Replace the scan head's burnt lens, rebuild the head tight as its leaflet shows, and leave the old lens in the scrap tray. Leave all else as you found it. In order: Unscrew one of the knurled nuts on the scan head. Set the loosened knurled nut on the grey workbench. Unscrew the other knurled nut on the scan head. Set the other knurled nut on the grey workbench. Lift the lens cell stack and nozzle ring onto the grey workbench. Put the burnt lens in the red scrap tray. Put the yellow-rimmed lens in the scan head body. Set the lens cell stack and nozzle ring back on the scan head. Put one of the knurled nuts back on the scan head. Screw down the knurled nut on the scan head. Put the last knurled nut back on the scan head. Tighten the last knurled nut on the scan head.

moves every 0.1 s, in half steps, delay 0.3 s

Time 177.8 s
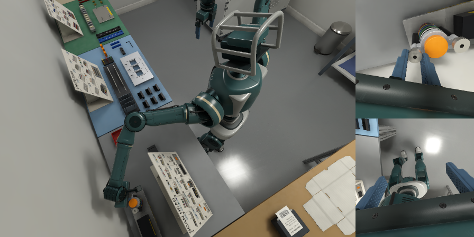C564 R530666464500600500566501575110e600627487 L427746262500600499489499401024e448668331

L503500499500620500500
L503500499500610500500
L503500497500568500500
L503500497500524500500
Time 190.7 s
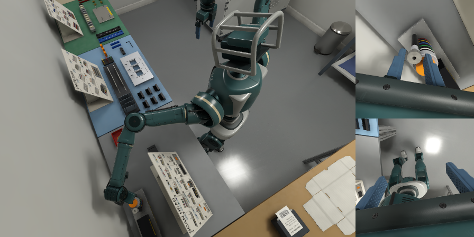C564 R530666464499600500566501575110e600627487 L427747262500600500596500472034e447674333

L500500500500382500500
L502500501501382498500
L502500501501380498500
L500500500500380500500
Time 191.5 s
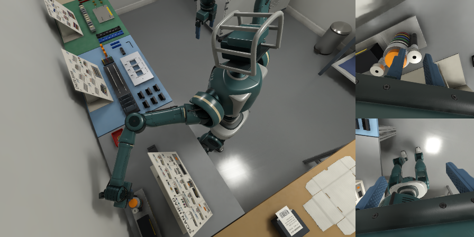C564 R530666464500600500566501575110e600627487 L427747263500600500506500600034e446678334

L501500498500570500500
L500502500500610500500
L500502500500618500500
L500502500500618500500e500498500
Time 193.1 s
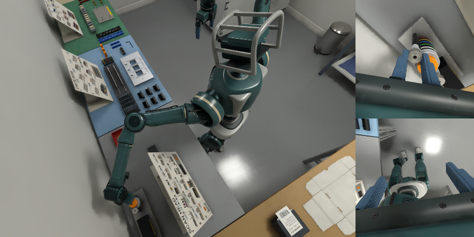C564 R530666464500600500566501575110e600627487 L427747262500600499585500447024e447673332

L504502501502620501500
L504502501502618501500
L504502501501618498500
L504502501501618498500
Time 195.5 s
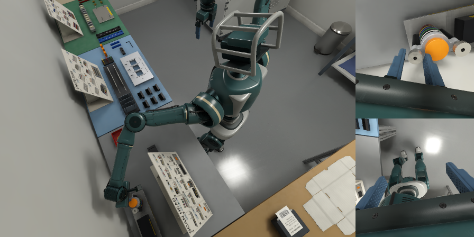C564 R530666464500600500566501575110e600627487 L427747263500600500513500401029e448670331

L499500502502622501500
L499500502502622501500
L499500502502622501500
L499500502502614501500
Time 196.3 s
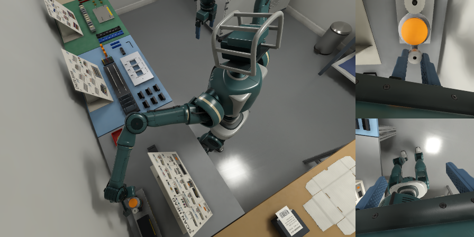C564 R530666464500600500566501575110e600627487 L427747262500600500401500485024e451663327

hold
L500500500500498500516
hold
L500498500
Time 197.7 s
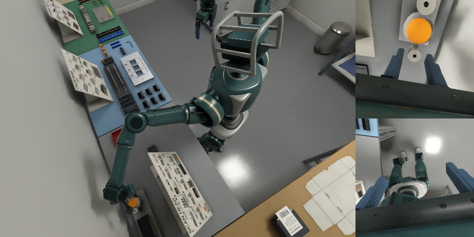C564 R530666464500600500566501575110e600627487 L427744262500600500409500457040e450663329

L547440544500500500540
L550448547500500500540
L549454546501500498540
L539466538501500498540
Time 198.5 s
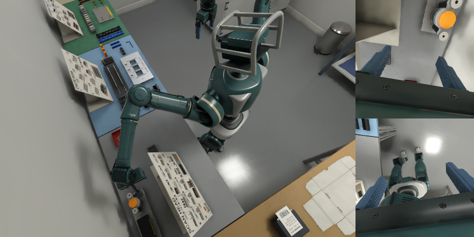C564 R530666464500600500566501575110e600627487 L442720277499600499410499457089e455646348

hold
hold
hold
hold
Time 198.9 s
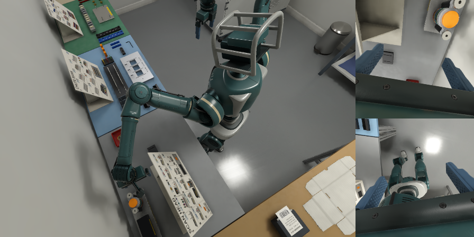C564 R530666464500600500566501575110e600627487 L443719278500600500410500457110e456645350

hold
hold
hold
hold
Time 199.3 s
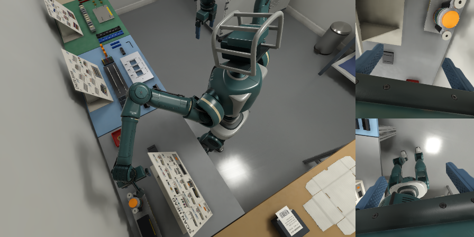C564 R530666464500600500566501575110e600627487 L443719278500600500410500457110e455645349

hold
hold
hold
hold
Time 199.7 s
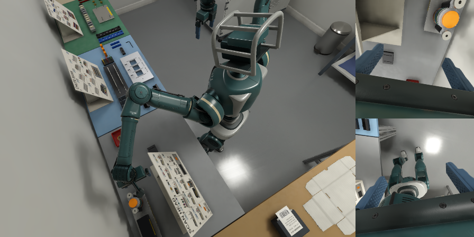C564 R530666464500600500566501575110e600627487 L443719278500600500410500457110e455645349

done
